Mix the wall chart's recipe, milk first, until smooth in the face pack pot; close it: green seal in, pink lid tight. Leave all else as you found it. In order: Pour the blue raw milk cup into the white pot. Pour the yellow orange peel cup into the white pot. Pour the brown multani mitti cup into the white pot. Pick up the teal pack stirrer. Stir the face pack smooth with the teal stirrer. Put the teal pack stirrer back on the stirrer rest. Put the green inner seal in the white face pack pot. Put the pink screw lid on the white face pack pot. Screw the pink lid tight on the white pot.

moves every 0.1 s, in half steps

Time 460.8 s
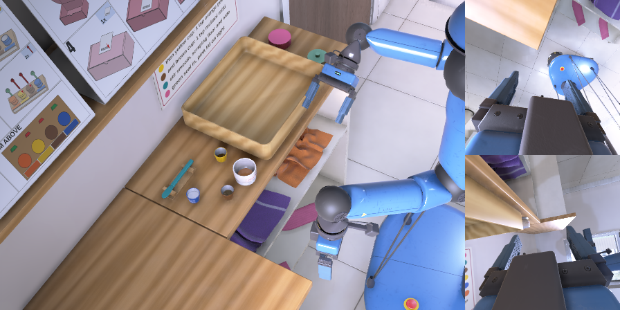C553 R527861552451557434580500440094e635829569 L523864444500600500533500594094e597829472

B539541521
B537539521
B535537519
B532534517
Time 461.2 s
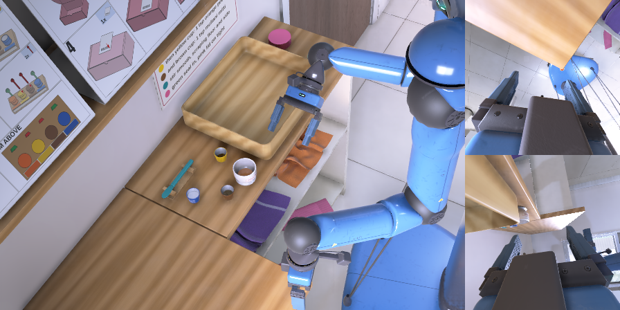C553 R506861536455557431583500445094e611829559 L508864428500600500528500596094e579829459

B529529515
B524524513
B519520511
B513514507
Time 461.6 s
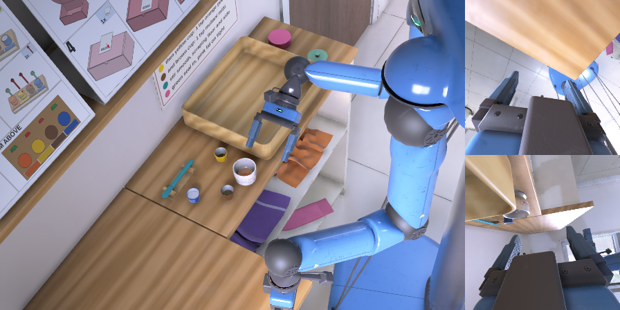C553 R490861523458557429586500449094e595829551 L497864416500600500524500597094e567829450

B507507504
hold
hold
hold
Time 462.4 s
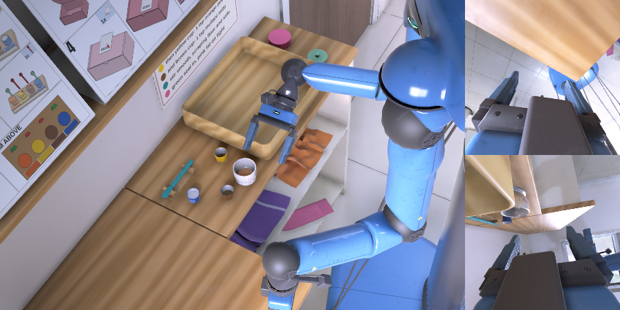C553 R489861522458557429586500449094e592829549 L496864414500600500523500597094e565829448

hold
hold
R502496518507496503500 L492500516501500503460
R503492537518490505500 L479502537502500505500
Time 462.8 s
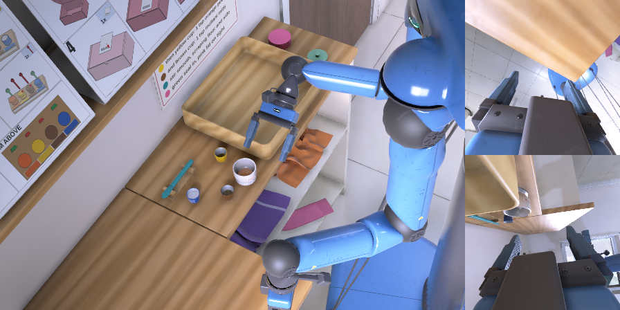C553 R489860525459559431587504451094e592829549 L495864417499600500523500597094e565829448

R503488565532480506500 L464506566503502510500
R505488588544470508500 L451508589504502517500
R508490597551466511500 L445508601505502521500
R506494596555464512500 L443506605507502522500
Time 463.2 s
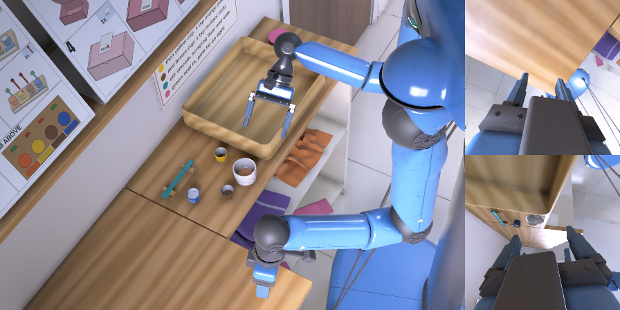C553 R490858544467577445594523476094e585830551 L485866436487599503524501597054e568829447

R505496594558464511500 L445506605509504523500
R504498591558464511500 L443506605510504525500
R505500589556464511500 L441506604510504525500
R505500589555466512500 L441506604510502525500
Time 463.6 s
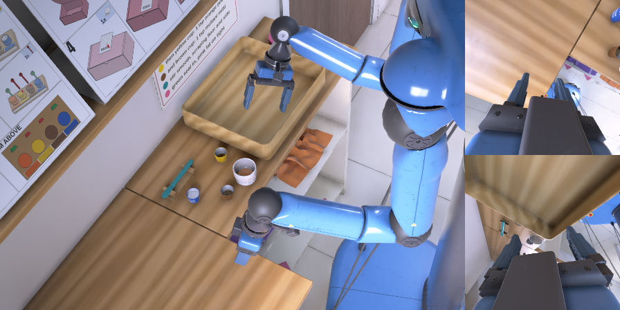C553 R491858564470591473593534514094e580829553 L472867459470595509527500596054e567829445

R502500591557466513500 L443506605509502527500
R502502591558464511500 L443504605509504527500
R502504591558464511500 L442504607508504524500
R499504592557464513500 L443504605508504524500
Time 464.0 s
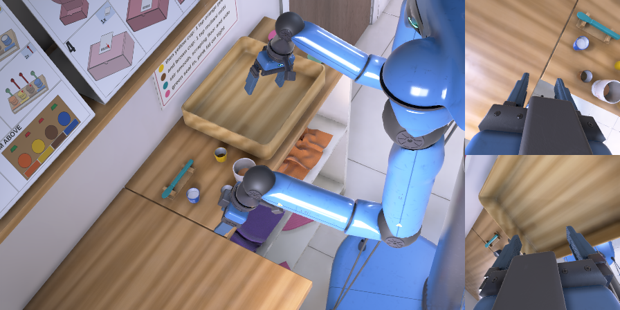C553 R492858583464593504581529551094e582830552 L459869482453587514529500596054e562830445

R499506594557464513500 L443504605508502524500
R500508596555466512500 L445502601507502522500
R500512596553468512500 L450502592506504517500
R499512592550470510500 L458502576505502515500
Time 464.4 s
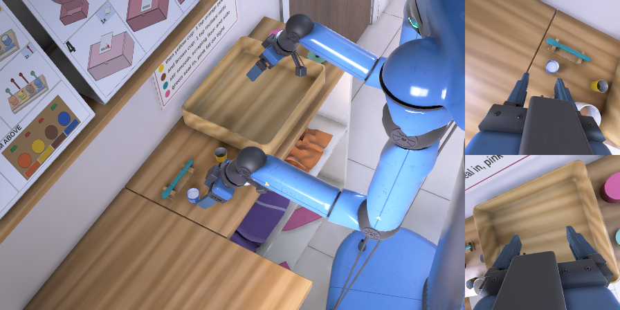C553 R491860604452583528562510578094e587830550 L448870503442579519531500595054e552829451

R502512569536478507500 L471500553505502510500
R503508544521488506500 L483500532502502505500
R501504520511494504500 L491500512501500503500
L497498503
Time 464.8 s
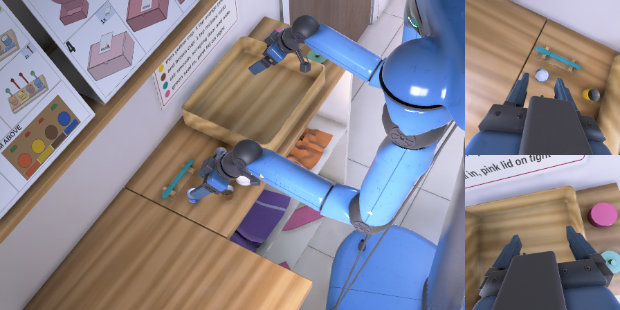C553 R491862612446577535555500584094e589830548 L445870509439577520531500595054e548828454

R500500500
hold
hold
L495514502
L490528503
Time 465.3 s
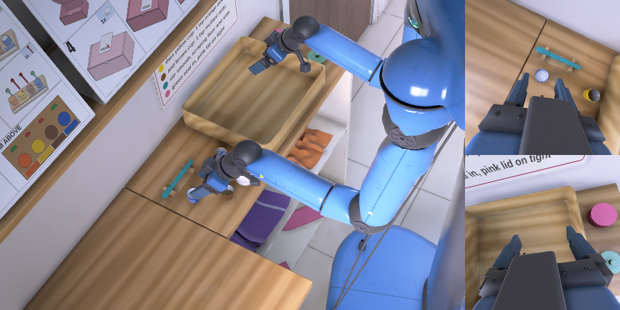C553 R491862613446577535555500584094e589830548 L445870509439576520531500595054e548828454

L483540504
L478546507
L476544508
L478536507
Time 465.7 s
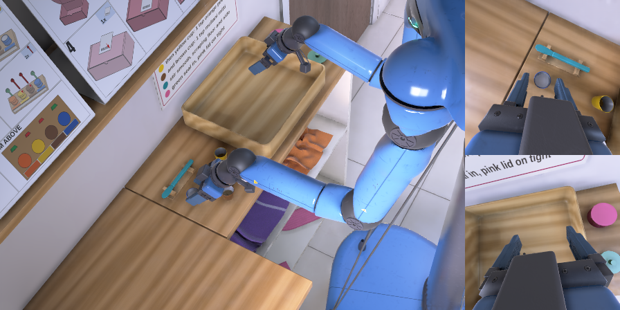C553 R491862612446577535555500584094e589830548 L440881510439577520531500595054e543827457

L483522504
L490512503
hold
hold
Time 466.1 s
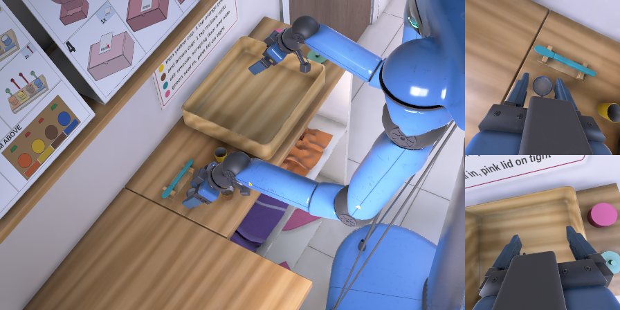C553 R491862612446577535555500584094e589830548 L437884511439576520531500595054e540827458

hold
L500500500500500500479
hold
L500500500
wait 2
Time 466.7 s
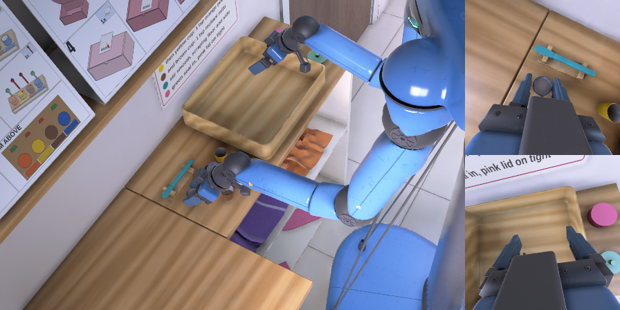C553 R491862612446577535555500584094e589830548 L437884511439576520531500595036e541827458

hold
hold
hold
L502494501500500500496
